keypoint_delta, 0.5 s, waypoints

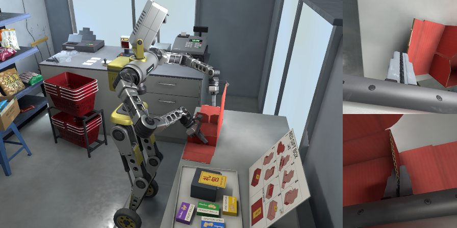R 198 906 1312, 68 71 -20, -29 0 -96, 3. L 290 879 1690, 2 92 -39, -32 -36 -88, 4. Base. Camera 1801, 1 49 87, 100 -1 0

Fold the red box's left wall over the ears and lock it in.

R501501503499500496501500504 L491535492491449434497468433 B500500500
